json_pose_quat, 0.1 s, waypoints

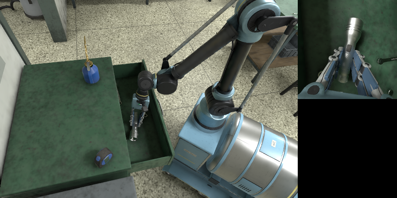R 591 314 32, -6 39 -92, 87 47 14, 29. Camera 318 756 945, 26 -54 -80, -85 -52 8
{"arm": {"position": [0.591, 0.314, 0.032], "rotation": [0.126, -0.488, -0.849, -0.158], "gripper": 0.029}}

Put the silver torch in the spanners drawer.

{"arm": {"position": [0.591, 0.314, 0.030], "rotation": [0.127, -0.490, -0.849, -0.154], "gripper": 0.045}}
